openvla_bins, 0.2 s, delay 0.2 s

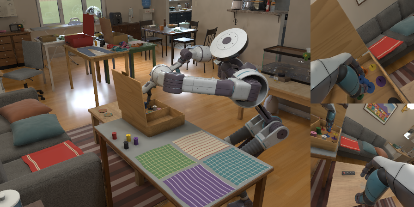R 154 -195 2394, 3 92 40, -99 7 -8, 59, tips 21 18 153, 30 97 155, 6 97 155. L -75 -2 2037, 2 92 39, 81 -24 53, 22, tips 22 -36 153, 29 -79 154, 6 -78 154. Base. Camera 915, -3 -92 -40

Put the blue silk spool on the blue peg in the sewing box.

128 128 128 128 128 128 126 128 128 128 128 128 128 128 128 128 128 129 128 128 128 128 39 128 128 128 128 128 128 128 128 128 128 128 128
